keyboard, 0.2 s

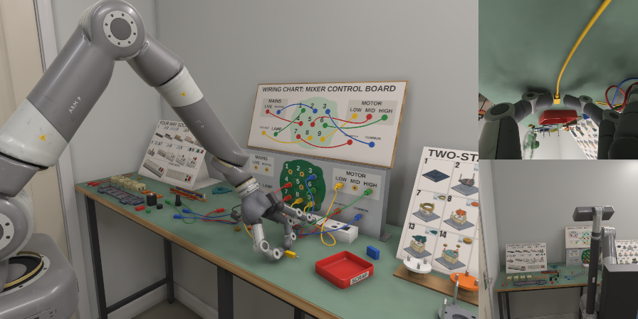R 116 405 737, 51 83 -23, 60 -15 79, 16, tips 0 -21 158, 30 125 156, 0 19 160, -30 125 157. Base. Camera 416, 0 22 98, 100 1 0

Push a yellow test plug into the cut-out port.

> index 0 -2 1
